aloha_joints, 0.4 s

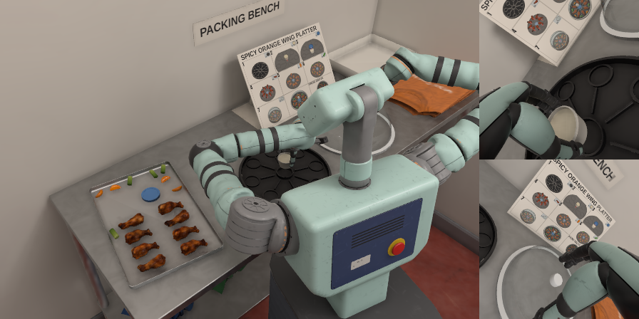R joints 52 115 -24 130 -108 74 -153, 423 -332 241, 0 0 -100, 100 0 0, 81, tips 13 -10 103, 18 89 104, 3 90 105. L joints 90 21 -73 105 86 -121 139, 456 -76 73, 0 0 -100, -100 0 0, 44, tips 13 -9 105, 18 -66 105, 4 -66 105. Torso joints 208. Base. Camera -468 505 1024, 68 -31 -66, -42 -91 -1
[1.563, 0.364, -1.270, 1.824, 1.499, -2.110, 2.427, 0.55, 0.013, -0.009, 0.105, 0.018, -0.066, 0.105, 0.004, -0.066, 0.105, 0.899, 2.005, -0.413, 2.269, -1.877, 1.287, -2.663, 1.00, 0.013, -0.010, 0.103, 0.018, 0.089, 0.104, 0.003, 0.090, 0.105, 0.208, 0.000, 0.000, 0.000]

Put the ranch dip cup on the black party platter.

[1.506, 0.347, -1.304, 1.798, 1.403, -2.059, 2.397, 0.36, 0.013, -0.024, 0.103, 0.018, -0.058, 0.104, 0.004, -0.060, 0.104, 0.899, 2.005, -0.413, 2.269, -1.877, 1.287, -2.663, 1.00, 0.013, -0.010, 0.103, 0.018, 0.089, 0.104, 0.003, 0.090, 0.105, 0.208, 0.000, 0.000, 0.000]
